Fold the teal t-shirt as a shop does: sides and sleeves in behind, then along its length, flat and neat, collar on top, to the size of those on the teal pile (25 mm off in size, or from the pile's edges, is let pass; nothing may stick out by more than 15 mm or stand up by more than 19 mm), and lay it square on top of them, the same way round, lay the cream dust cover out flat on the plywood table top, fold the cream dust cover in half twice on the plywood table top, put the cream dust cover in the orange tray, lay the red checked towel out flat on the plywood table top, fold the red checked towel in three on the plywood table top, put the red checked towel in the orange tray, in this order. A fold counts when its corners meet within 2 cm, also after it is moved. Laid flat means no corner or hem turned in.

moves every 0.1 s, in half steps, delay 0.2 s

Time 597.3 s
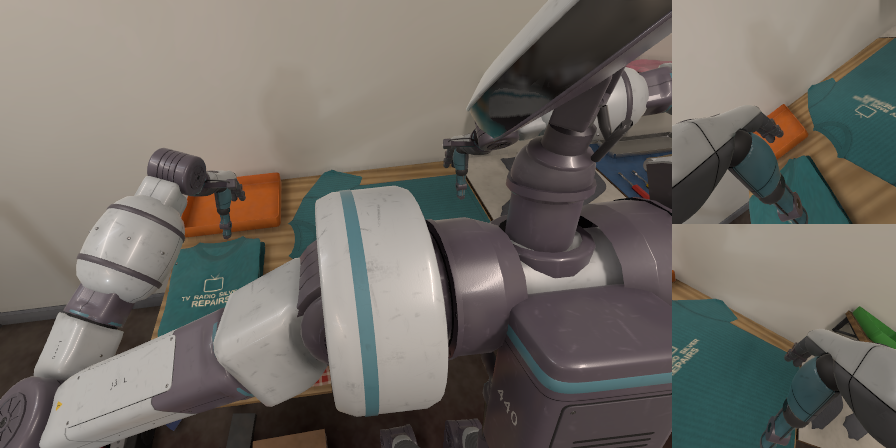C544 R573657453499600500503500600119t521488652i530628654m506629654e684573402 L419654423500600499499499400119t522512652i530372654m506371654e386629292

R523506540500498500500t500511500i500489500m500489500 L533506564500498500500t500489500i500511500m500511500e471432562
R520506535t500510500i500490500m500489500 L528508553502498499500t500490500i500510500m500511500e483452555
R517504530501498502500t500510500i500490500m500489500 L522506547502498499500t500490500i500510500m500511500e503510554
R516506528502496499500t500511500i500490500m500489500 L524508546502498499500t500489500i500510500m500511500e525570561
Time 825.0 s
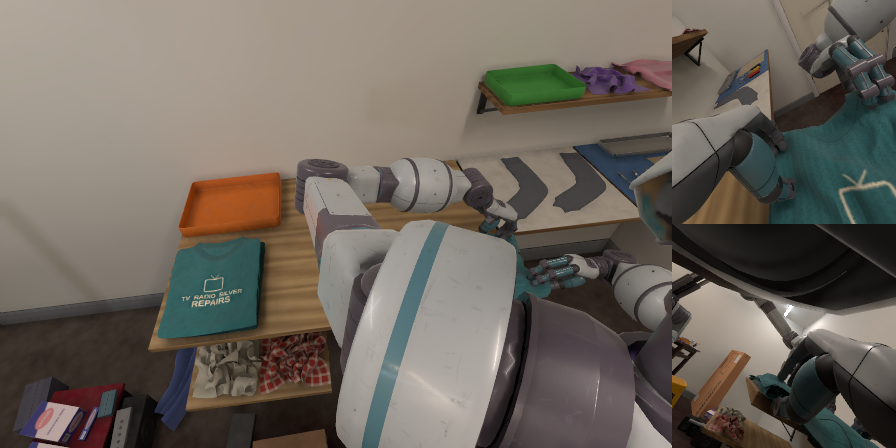C544 R628714397410543491457410496025t521532653i530578655m506577655e667663314 L610712442498600500404498473050t521477653i529407654m505407654e482623405

R503504501t500505500i500494500m500495500 Lt501500500
R503504501t500505500i500494500m500494500
R503502501t500505500i500494500m500494500
R503502501t500506500i500493500m500494500
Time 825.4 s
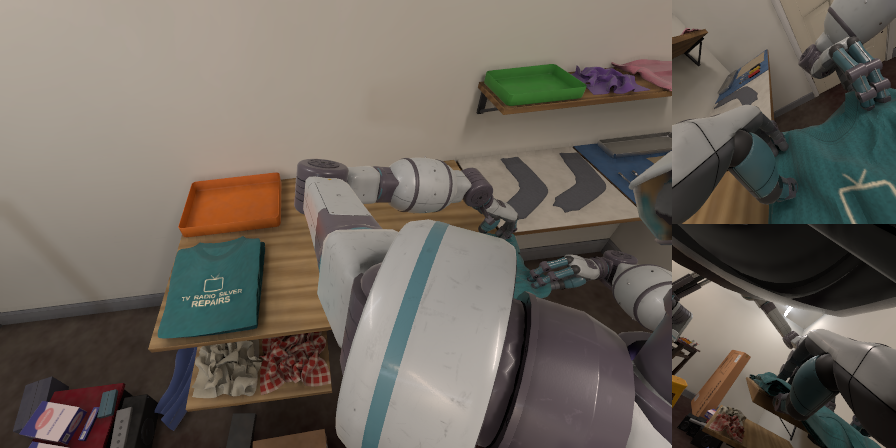C544 R628714397410543491457410496013t522537653i530571655m506571655e666662315 L610712442498600500404498473050t521477653i530407655m505407654e482623405

R503502501t500506500i500493499m500494499
R503504501t500507499i500493498m500493499
Rt500505498m500497498 Li499500499
Rt502520494i499485495m500493496
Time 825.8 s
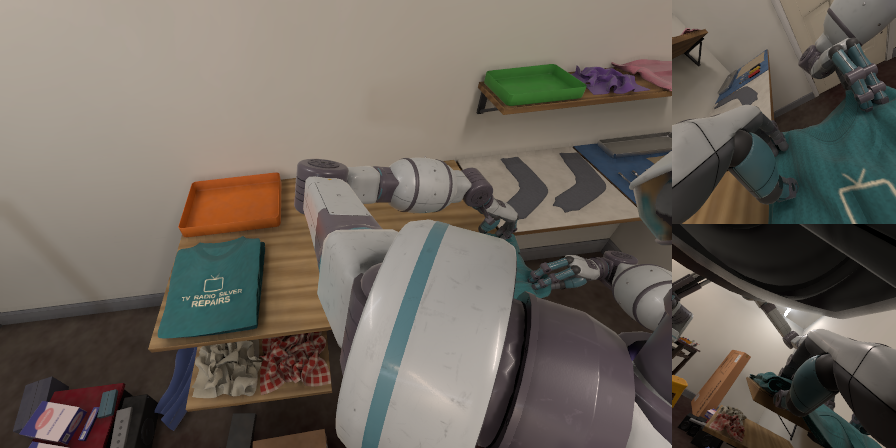C544 R629715397410543491457410496005t521540654i530566656m506566656e666662316 L610712442498600500404498473050t522477653i530407655m505407654e482623405

Rt503534487i498476490m501488493 Lt500500501
Rt505541482i498470486m501485492
hold
Li501500501
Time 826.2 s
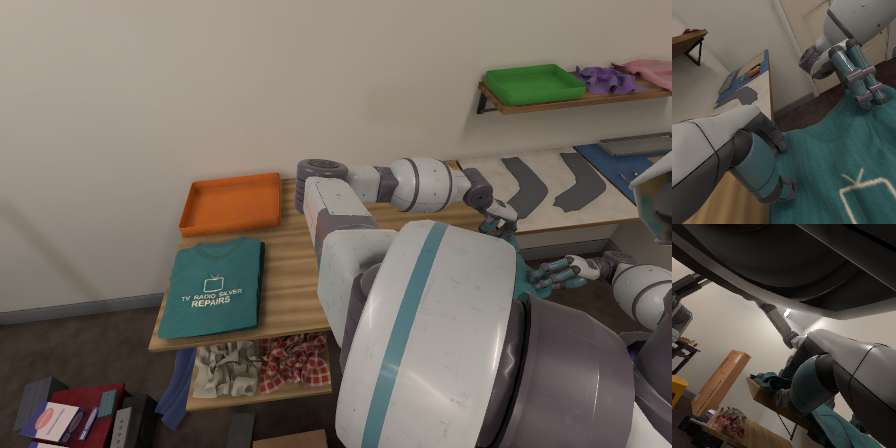C544 R629715397410543491457410496002t522542654i531564655m506565655e665662316 L610712442498600500404498473051t522477654i529407654m505407654e482623405

Rt505540482 Lt500500499
Rm501485492
hold
Lt499500500
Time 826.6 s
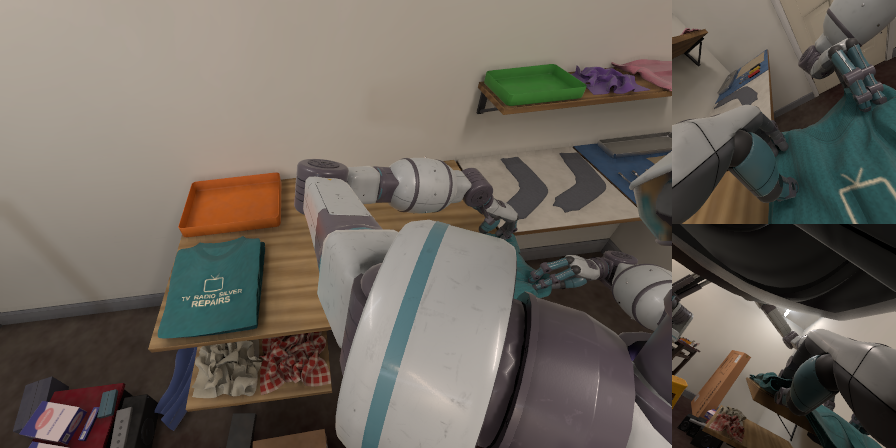C544 R629715397410543491457410495001t521543653i530564655m504565655e665662316 L610712442498600500404498473050t522477653i530407655m505407654e482623405

Rt506541482m505486493
hold
hold
Rm499484492 Li499500499
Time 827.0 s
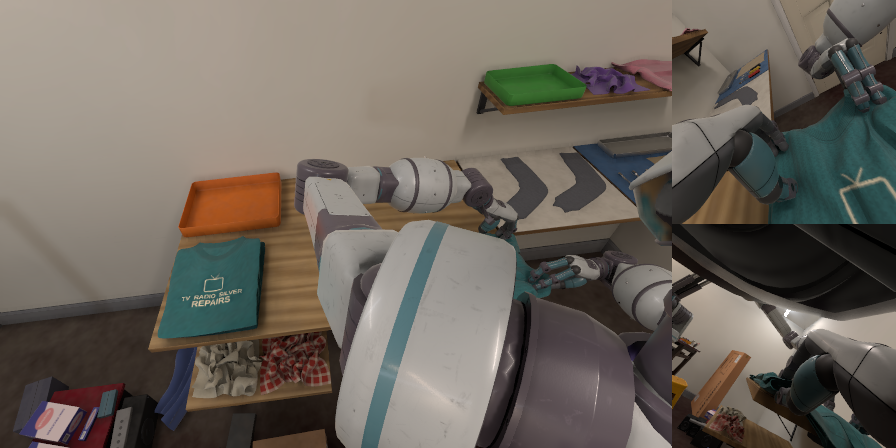C544 R629715397410543491457410495001t522543653i530564655m508565655e665662316 L610712442498600500404498473051t521477653i530407655m505407654e482623405

hold
hold
Lt501500500
Rm496485492 Li501500501
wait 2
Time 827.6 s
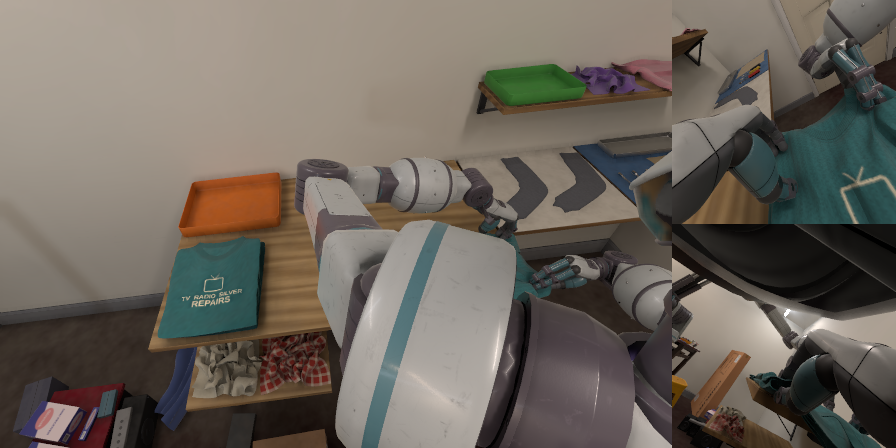C544 R629715398410543491457410495001t522543654i530564655m510564655e665662316 L610712442498600500404498473051t521477653i529407654m505407654e482623405

hold
L501502502
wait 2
R502502499 L500492500498502501500t500501500i499498500m500499501
R502500499 L503480501497504504500t500505500i499494499m500495500
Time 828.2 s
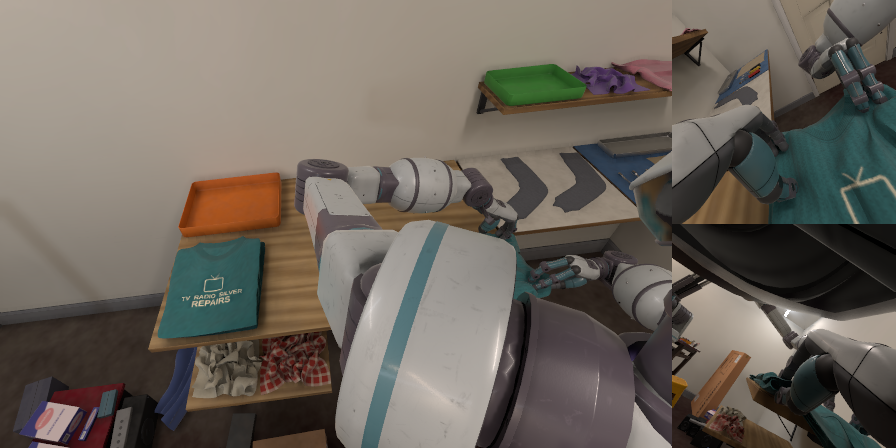C544 R629715397410543491457410495000t521543653i530564655m503563655e665662316 L610712442498600500404498473051t522477653i530407655m505407654e482623405

R501498502 L505466502498506505500t500509500i500490499m500492500
R501498502 L510460501498506508500t500511500i500489500m500489500
R500498500 L514460501496508514500t500511500i500490500m500489500e533468518
L522464502495508519500t500511500i500490500m500489500
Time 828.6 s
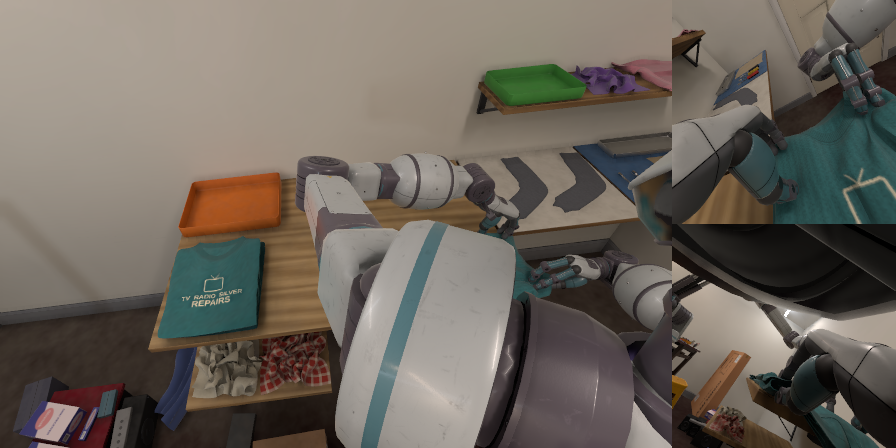C544 R629714398410543491457410495000t521543653i530564655m503563655e666662316 L610708442495600499403495476063t521483653i530400654m505400654e483620407

L531474501495510524500t500511500i500490500m500489500
L538482502496510525500t500512500i500489500m500489500
L543484503496510525500t500512500i500489500m501489500
L545486502497510527500t500511500i500489500m501489500
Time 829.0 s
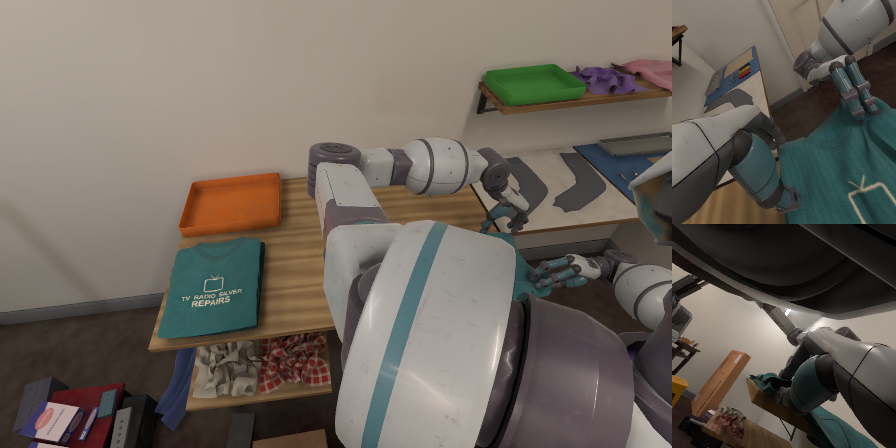C544 R629714397410543491457410495000t521543653i530564655m503562655e666662315 L615701442482598497403482482091t521497653i530386654m505386655e495614411

L545492502497510527500t500509499i500491500m500491500
L542496502497510527500
L538504502497508527500
L538508502500506528500
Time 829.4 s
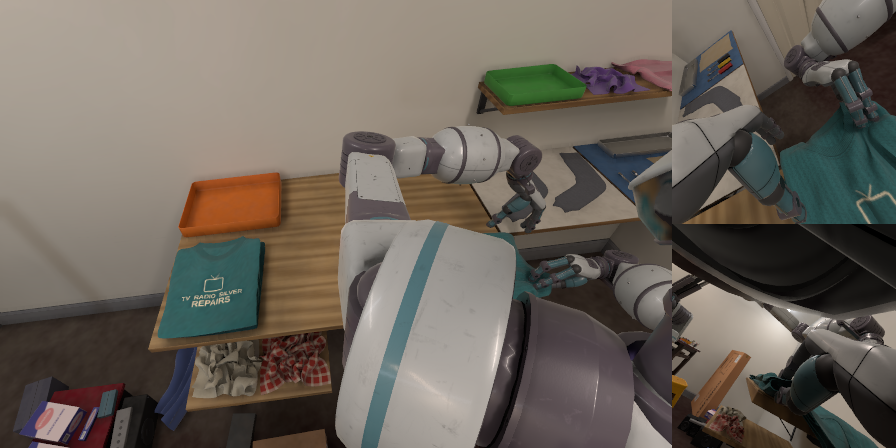C544 R629714397410543491457410495000t521543653i530564655m503562655e666662315 L623698442464593496407464490118t521511653i530372654m506373655e515611412

L538514502500506528500e607490486
L537520500500506528500e610494480
L532526500500508528500
L530530499500508528500
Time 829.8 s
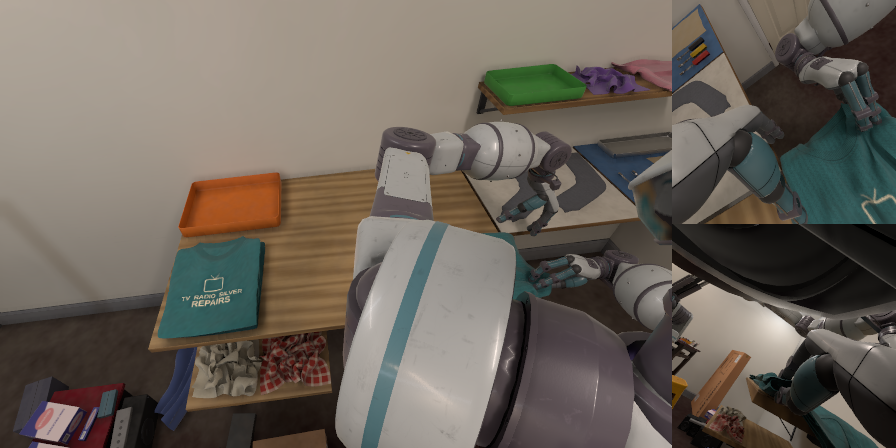C544 R629714397410543491457410495000t521543653i530564655m503562655e666662315 L629700442447585496416447495119t521512652i530374655m506372655e537610409

L521534500500506528500
L513538499501506527500
L504552500503506526500
L500562500502504524500
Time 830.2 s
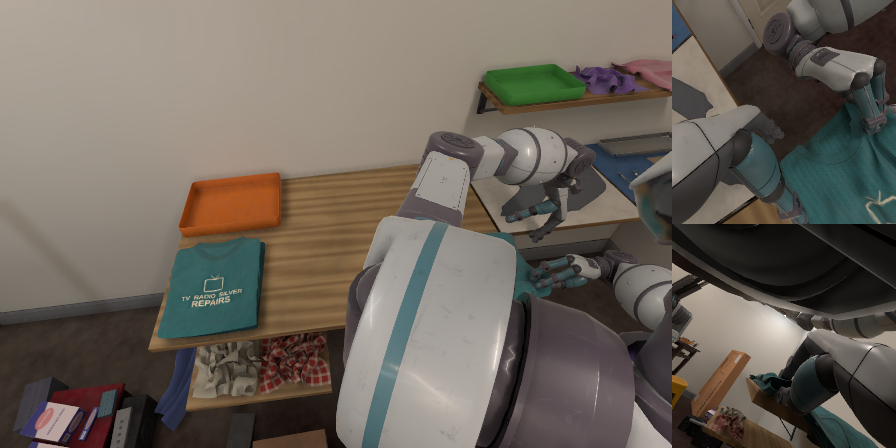C544 R629714397410543491457410495000t521543653i530564655m503562655e666662315 L634705442431573497427431499119t521512652i530374655m506372655e558614401

L496564500501502522500
L488554500502502520500
L476538498e514536476
R500500500 L464522497502502503500e453526519
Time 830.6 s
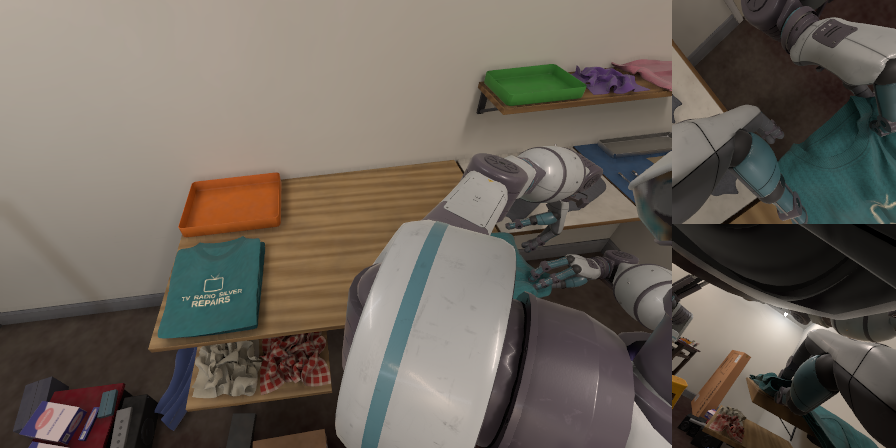C544 R629714397410543491457410495000t521543653i530564655m503562655e666662315 L633716442420560499440420501119t521512652i530374655m506372655e576622387

L461510499e434514537
L468506500e449506531
L483504498e471502518
Rm504487493 Le491502508
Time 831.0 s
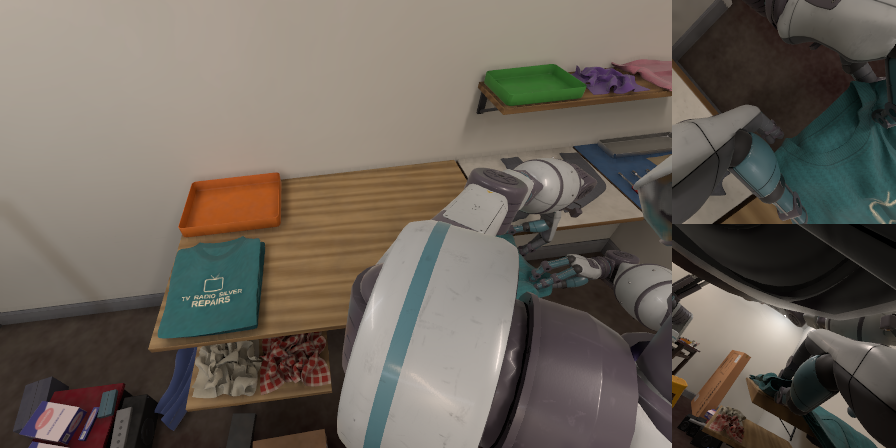C544 R629714398410543491457410496000t521543653i530564655m503562654e666662315 L626720442418558500442418500119t521512652i530374655m506372655e566626392

hold
hold
hold
hold
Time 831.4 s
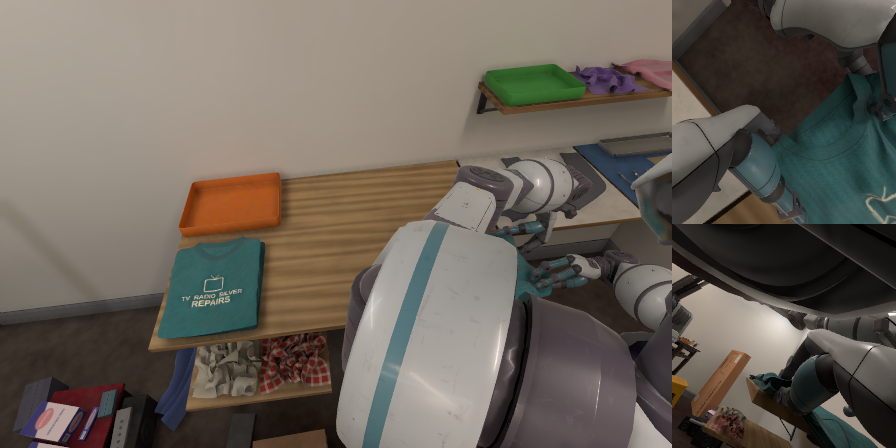C544 R629714397410543491457410495000t521543653i530564655m503562655e666662315 L625720441418558500442418500119t521512652i530374655m506372655e565626393

hold
hold
hold
L497502499
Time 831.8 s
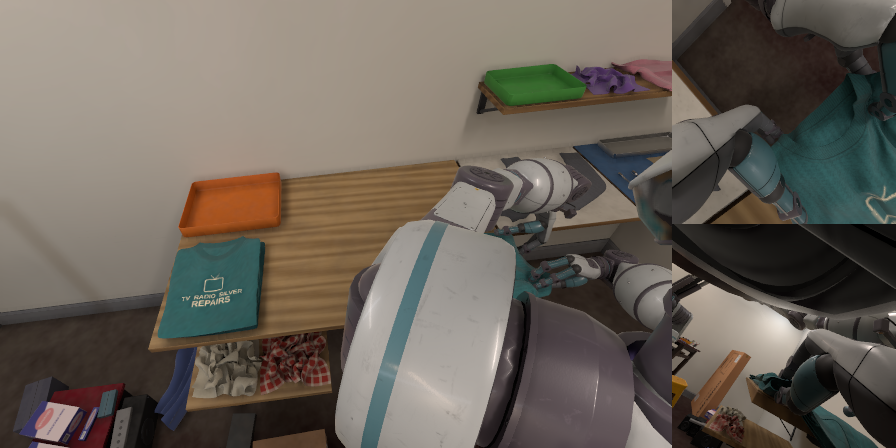C544 R629714397410543491457410495000t521543653i530564655m503562655e666662315 L625720442418558500442418500119t521512652i530374655m506372655e565626393

L493504499
L487506498
L485506497501502502500
L480504497
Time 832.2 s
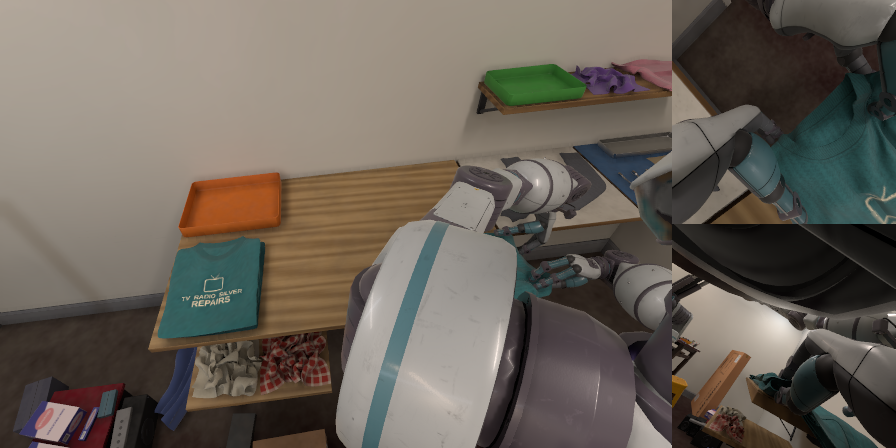C544 R629714397410543491457410495000t521543653i530564655m503562655e666662315 L624721441418558500442418500119t521512652i530374655m506372655e563626394

L475502496
L469500497
L469500497
L471500498
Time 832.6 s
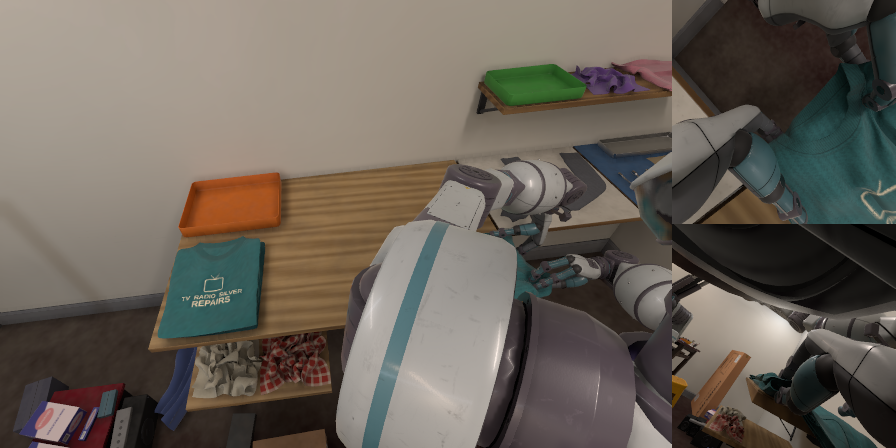C544 R629714397410543491457410495000t521543653i530564655m503562655e666662315 L620722441418557501443418500119t521512652i530374655m506372655e556626397

L476500498
L486498499
L493494499
L500486500
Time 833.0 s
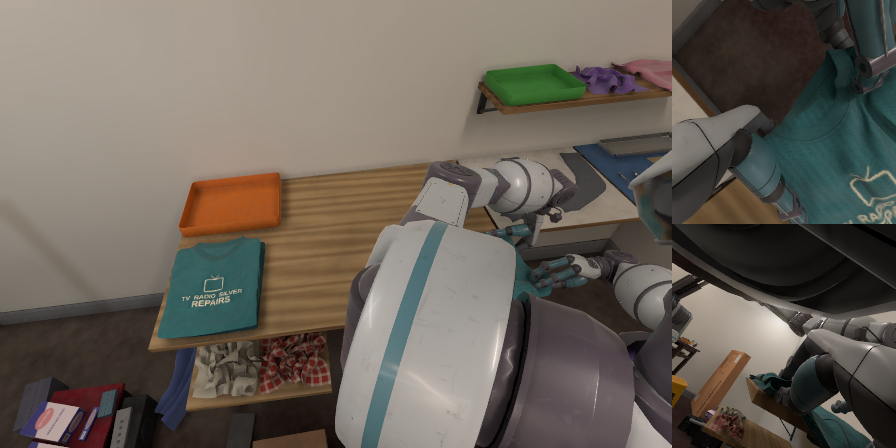C544 R629714397410543491457410496000t521543653i530564655m503562655e666662315 L614722440418557501443418500119t521512652i530374655m506372655e550626400

L500478500
L502474499
L503474501
L510478501e509484504
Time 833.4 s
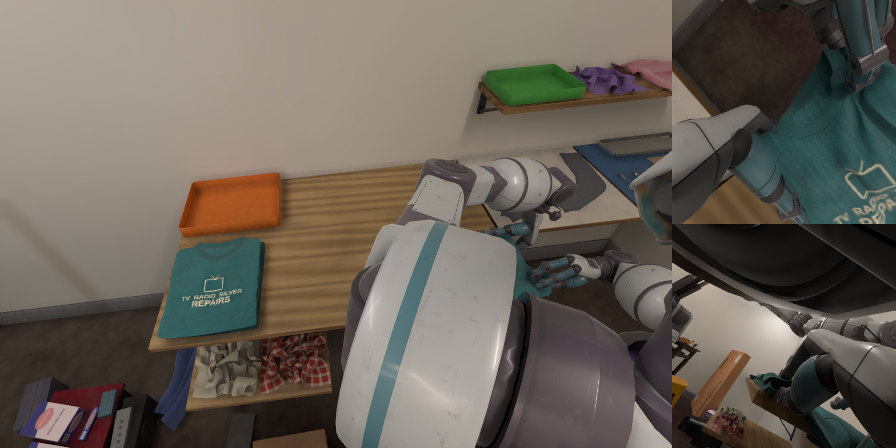C544 R629714397410543491457410495000t521543653i530564655m503562655e666662315 L614718440418557501443418500119t521512652i530374655m506372655e548624401

L515480503i500497499
L520482503
L517482502i500498499
L512482500
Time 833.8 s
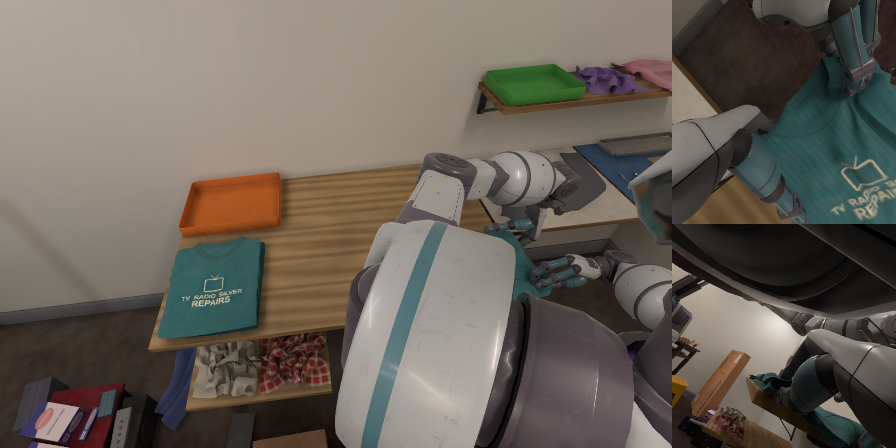C544 R629714397410543491457410495000t521543653i530564655m503562655e666662315 L616714440418557501443418500119t521512652i530373654m506372655e550622402

L504482500
L500486500i500497499
L498490501
L501494502
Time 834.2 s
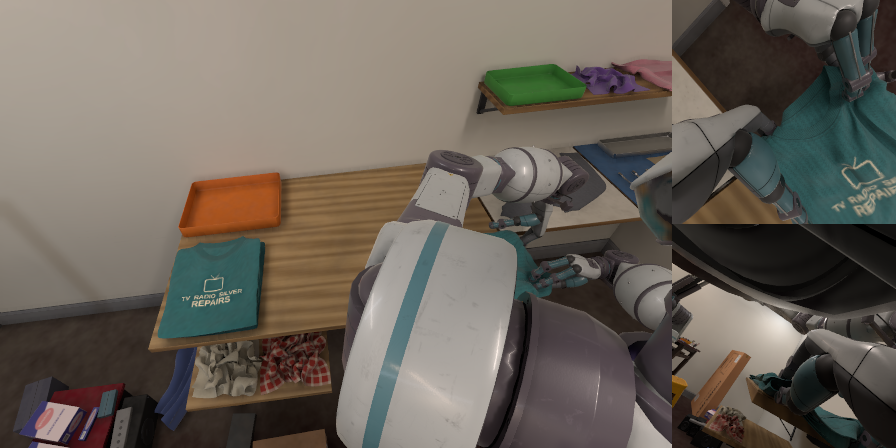C544 R629714397410543491457410495000t521543653i530564655m503562655e666662315 L618710440418557501443418500118t521512652i529376655m506372655e551620402

hold
hold
hold
L500502500t500496501i500499500m500501500
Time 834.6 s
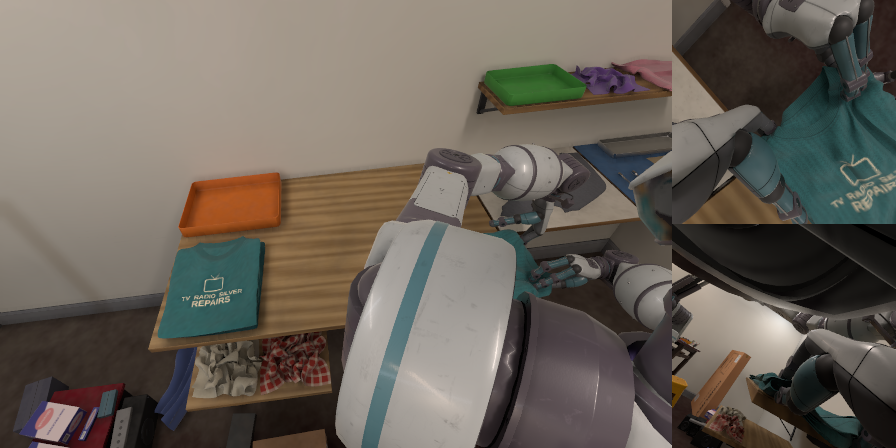C544 R629714397410543491457410495000t521543653i530564655m503562655e666662315 L618709441418557501443418500119t521512652i529375655m506372655e551620402

Lt500493501i500502500m500504500
L503504501t500493501
L504502500t500495500i500503500m500504500
L504504500t500496500i500503500m500504500
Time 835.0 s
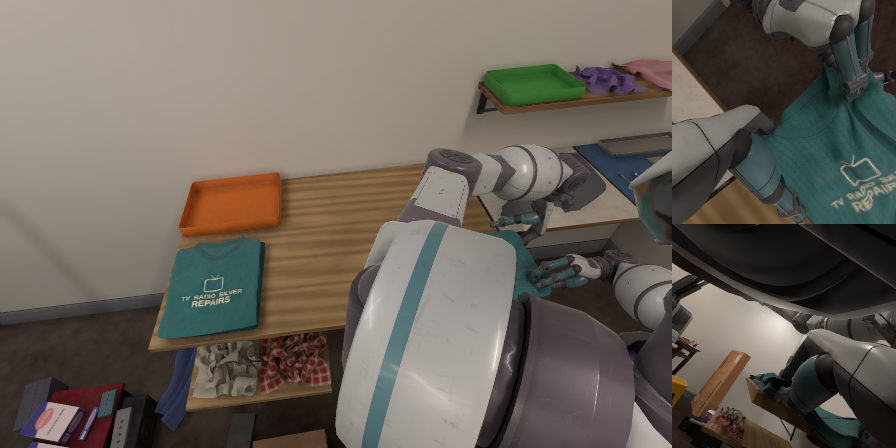C544 R629714397410543491457410495000t521543653i530564655m503562655e666662315 L618709441418557501443418500110t521506653i529377655m506375655e551620402

L503502501t500496500i500503500m500504500
L503504501t500496500i500503500m500505500
L503502501t500496500i500503500m500505500
L503504501t500496500i500503500m500505500
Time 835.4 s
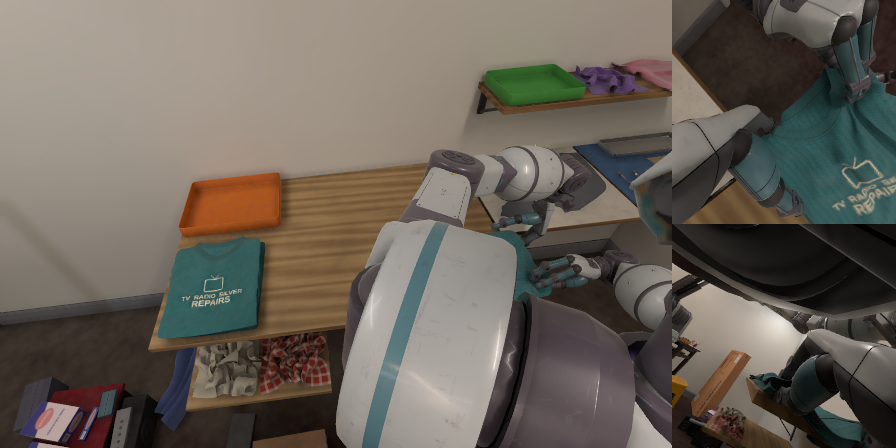C544 R629714397410543491457410495000t521543653i530564655m503562655e666662315 L619710441418557501443418500100t522501654i529380655m506380655e552620401

L503502501t500496500i501503500m500505500
L504502500t500496500i501503500m500505500
L504502500m500505500
L504504500t500497500i500503500m500505500
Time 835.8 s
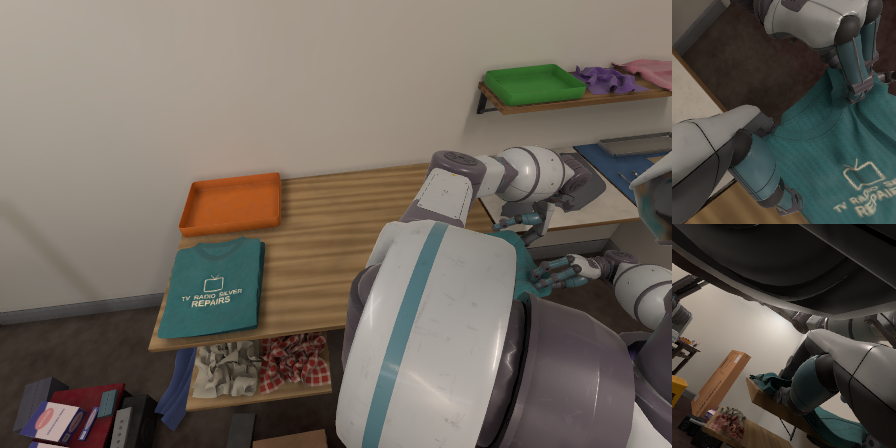C544 R629714397410543491457410495000t521543653i530564655m503562655e666662315 L619710441418557501443418500090t522496654i530384655m506386655e553621401

Lt500497500m500505500
L503502501t500497500i500503500m500505500
L503502501t500497500i500503500m500505500
L504504500t500497500m500505500
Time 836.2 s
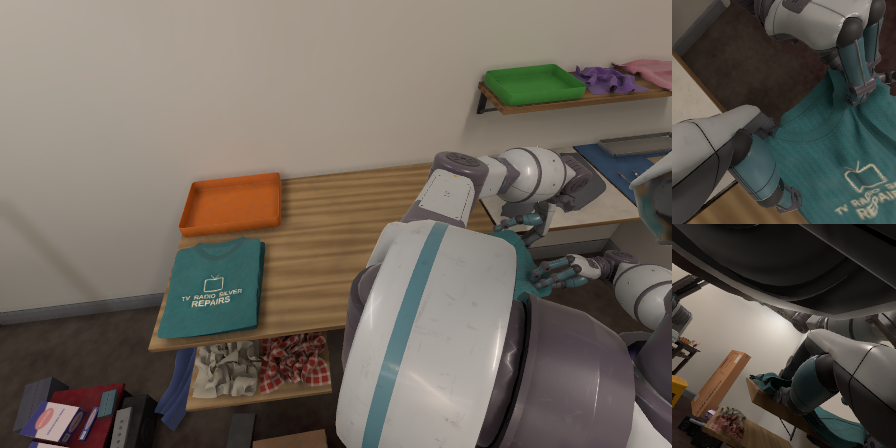C544 R629714397410543491457410495000t521543653i530564655m503562655e666662315 L620711441418557501443418500083t522493653i530387655m506393655e554621400

Lt500497500i500503500m500505500
L503504501t500497500i500503500m500505500
L503502501t500497500m500505500
L504504500t500497500i500503500m500505500
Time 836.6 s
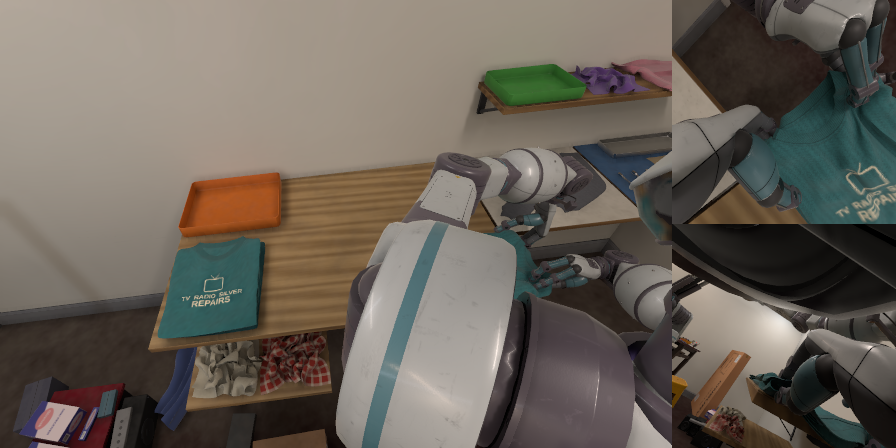C544 R629714397410543491457410495000t521543653i530564655m503562655e666662315 L621712441418557501443418500075t522489653i530391655m506399655e555621400

Lt500496500i500503500m500505500
L503504501i500503500m500506500
L503502501499500498500t500496500i500503500m500505500
L504504500t500496500i500504500m500501500
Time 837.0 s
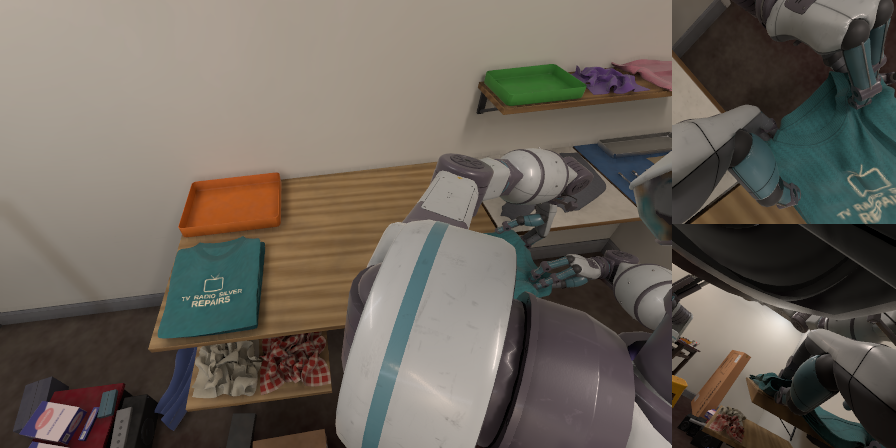C544 R629714397410543491457410495000t521543653i530564655m503562655e666662315 L621712441418557501443418500066t522485653i530394655m506405655e556622399

Lt500496500
L504504500t500496500i500504500
Lt500496500i500504500
L504504500t500496500i500504500
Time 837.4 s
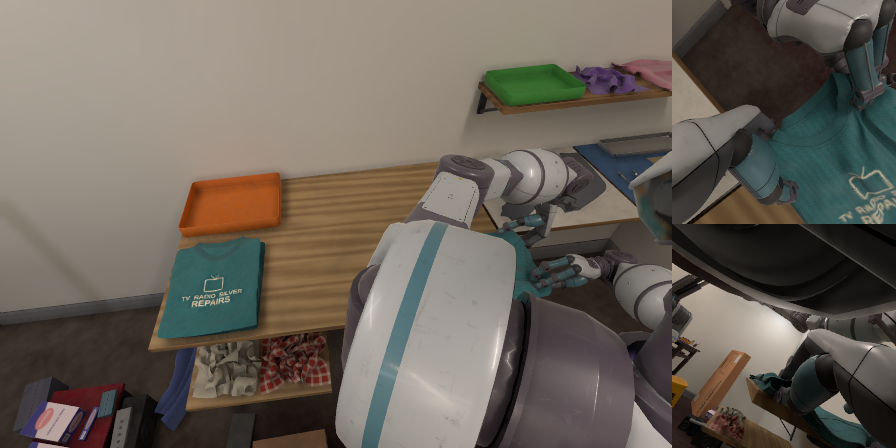C544 R629714397410543491457410495000t521543653i530564655m503562655e666662315 L622713441418558501442418501059t522481653i530398655m506406655e557622399

L503504501t500496500i500505500
L503504501t500496500i500505500
L503502501t500496500i500506500
L503502501t500496500i500506500
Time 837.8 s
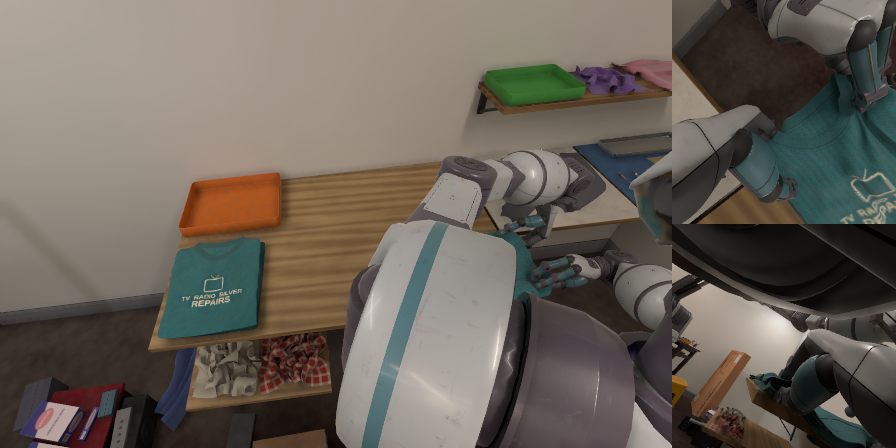C544 R629714397410543491457410495000t521543653i530564655m503562655e666662315 L623713441418558501442418501051t522476653i530404655m506406655e558623398

L503502501t500496500i500506500
L503502501t500496500i500507500
L504504500t499496500i500507500
L504504500t499496500i500507500
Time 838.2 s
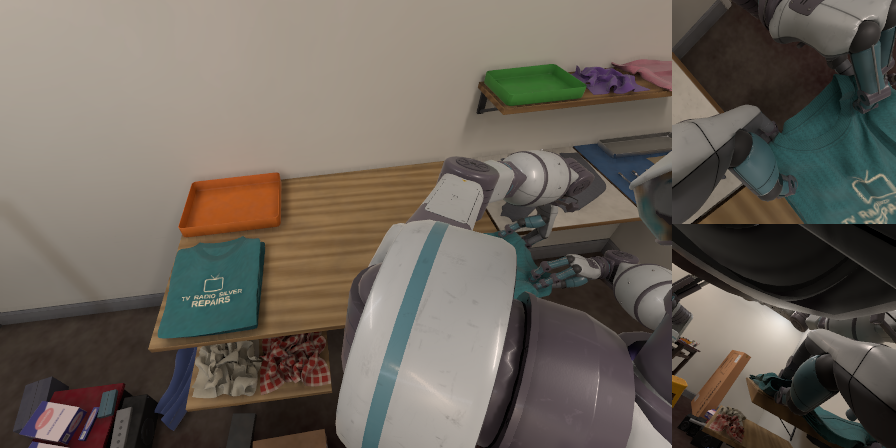C544 R629714397410543491457410495000t521543653i530564655m503562655e666662315 L623714441418558501442418501043t522472654i530411655m506406655e559623397

Lt500496500i500507500
L503502501t500495500i500507500
L503502501t500495500i500507500
L504504500t500496500i500507500
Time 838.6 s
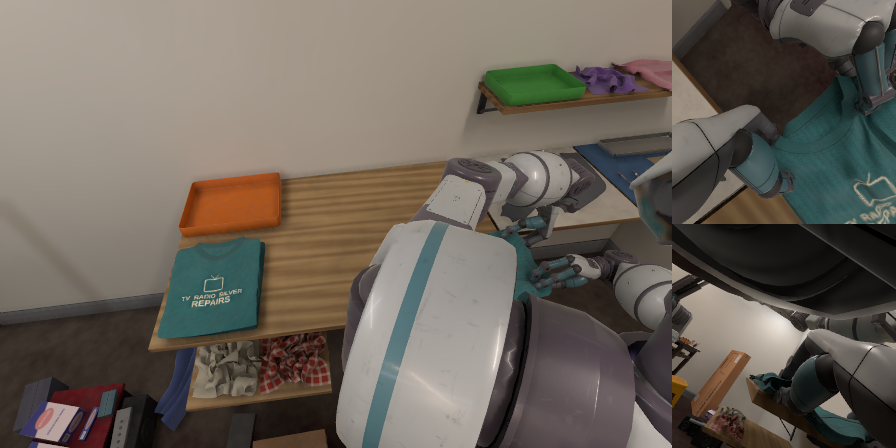C544 R629714397410543491457410495000t521543653i530564655m503562655e666662315 L624714441418558501442418501034t521467654i530420655m506406655e560623397

L504502500t500495500
Lt500495500i500501499
Lt500495499
Lt500495500
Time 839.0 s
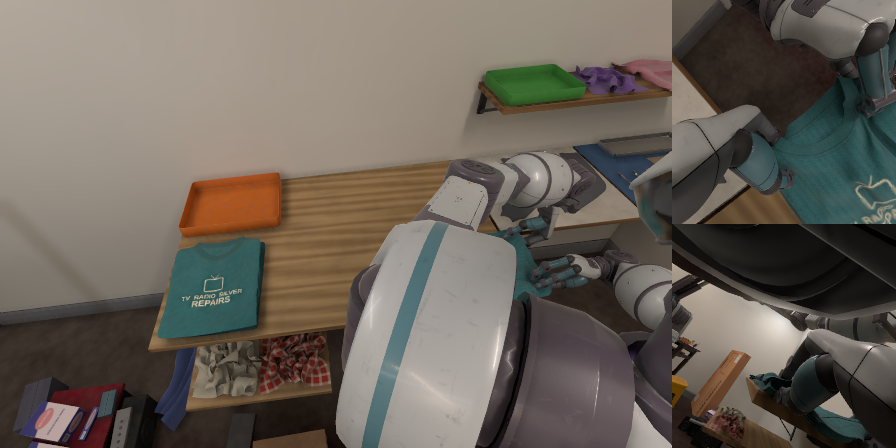C544 R629714397410543491457410495000t521543653i530564655m503562655e666662315 L625715441418558501442418501026t522462654i530426655m506406655e561623396

Lt500495500
hold
Lt500494500
Lt500494500
